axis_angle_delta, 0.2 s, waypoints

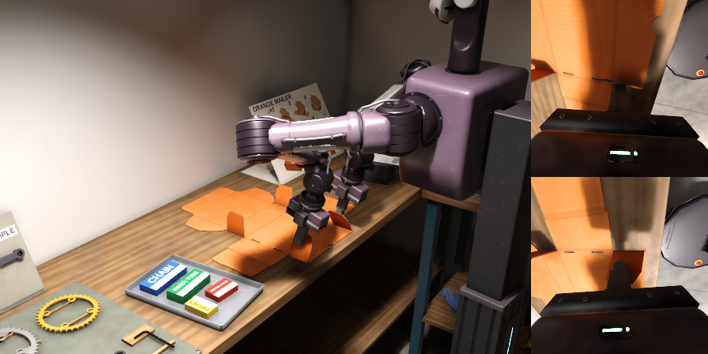R 414 -44 909, 25 3 -97, -96 -11 -26, 0. L 389 168 907, 26 3 -97, -96 -11 -26, 0. Base. Camera -602 1311 1770, 64 -65 -41, -71 -70 1

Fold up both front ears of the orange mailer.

right position: -0.2 1.8 -1.7; rotation: 0.86 -0.41 0.30 0.1; gripper: 0.0
left position: 0.2 -1.8 -1.7; rotation: -0.76 0.26 0.59 0.2
base: 0.0 0.0 0.0
